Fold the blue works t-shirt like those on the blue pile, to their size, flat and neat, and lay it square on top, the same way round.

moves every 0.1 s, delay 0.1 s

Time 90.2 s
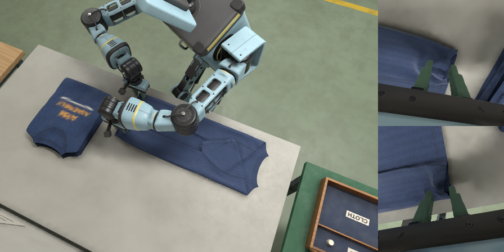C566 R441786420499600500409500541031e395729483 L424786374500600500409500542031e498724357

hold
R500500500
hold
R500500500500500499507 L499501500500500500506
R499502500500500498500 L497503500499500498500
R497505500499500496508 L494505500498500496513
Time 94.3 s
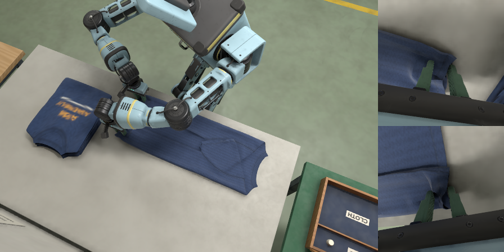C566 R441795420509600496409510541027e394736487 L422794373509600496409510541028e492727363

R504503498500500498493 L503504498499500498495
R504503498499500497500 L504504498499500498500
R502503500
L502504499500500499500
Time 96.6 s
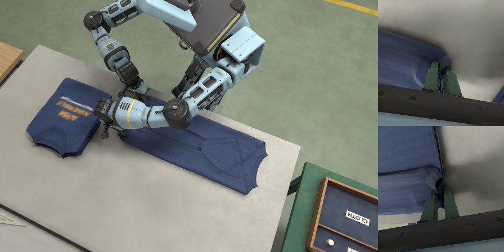C566 R443795419513599494410514541012e395737487 L424794373513599494410515541012e491726364

R503503499500500498495 L503504498499500498495
L502503499
R501503500 L502503499
hold
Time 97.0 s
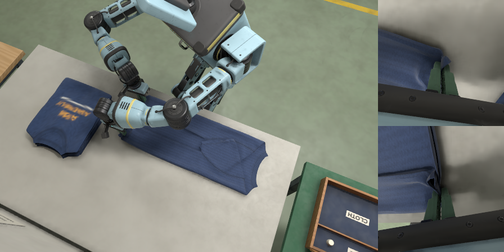C566 R444795418515599493410517541004e395738488 L425794372516598492410517541004e491726364

R500502500
hold
hold
R500503500
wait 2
R500499500500500499500 L500500499
R500496500 L500496499
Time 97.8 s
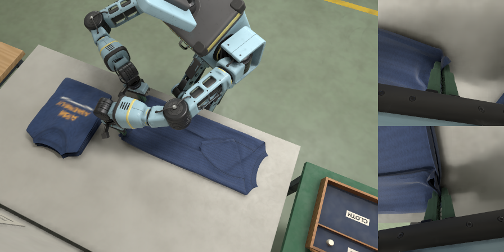C566 R444794418516599493410517541004e395738488 L425794372515599492410517541004e491726364

R501492500500500501500 L501493499501500500500
R501489500501500502500 L502490499501500501500
R502487500501500503500 L502488499501500503500
R502486500502500504500 L502486499502500504500
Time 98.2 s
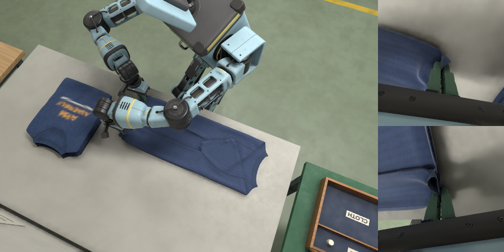C566 R444791418515599493410516541004e394736487 L425791372515599493410516541004e492725363

R502485499502500505500 L502484499502500504500
R502486499502500504500 L502485499502500504500
R501491499 L501491500
R500497500501500501500
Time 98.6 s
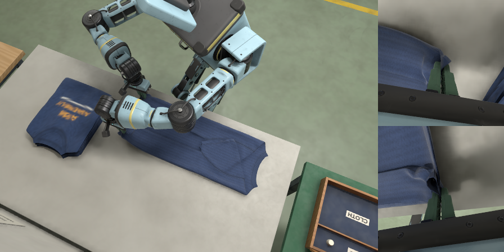C566 R445785418509600496410510542004e395732483 L426785371509600496409510541004e496722358

R500500500
hold
R500500500
hold
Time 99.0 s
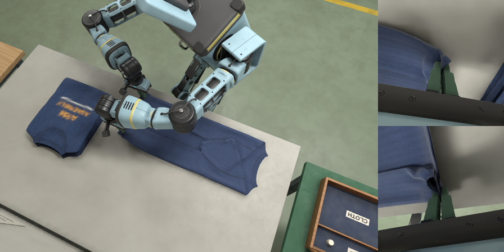C566 R445784418508600497410509542004e395731482 L426784371509600496409509541004e496721358

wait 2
R501492500 L501492499500500501500
R502484499500500501500 L503484499
R504478498 L504478498501500502500
R505477498501499501500 L505477498
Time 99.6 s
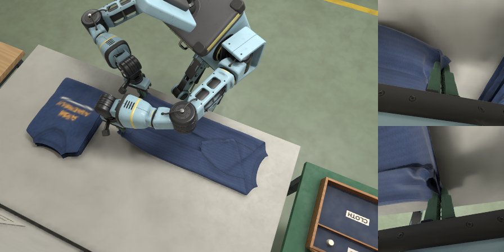C566 R446781418508600496410509542004e395730482 L427780371507600496409508541004e497720357

R506474498501499502500 L506474497501500501500
R507472497e504480489 L507472497
R509471496501500501500e505479488 L509471496501500501500
R511470496501500501500 L511470495
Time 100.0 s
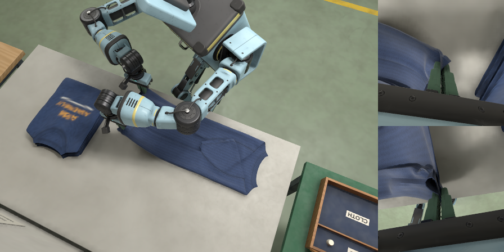C566 R448770416506600497409506541004e396723478 L429770370506600498409506542004e501714354

R512471495501500502500 L512471494501500501500
R513471494501500502500 L513472494500499502500
R514473494 L514473494500500502500
R515474494501500502500 L515474493501500501500
